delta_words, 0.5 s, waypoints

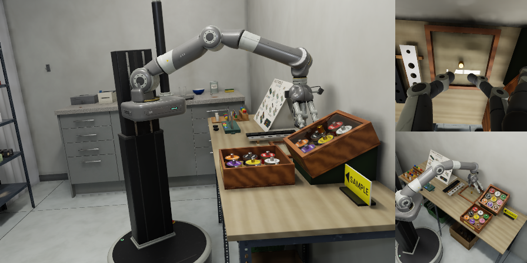R 429 320 1364, 0 100 0, 1 0 -100, 28, tips 0 -27 176, 30 125 157, 0 25 178, -30 125 156. Base. Camera 439, -2 23 97, 100 8 0

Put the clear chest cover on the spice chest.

R down 80 tipaway 0 open 1t500501500i500500500m500499500r500500500 B500500500
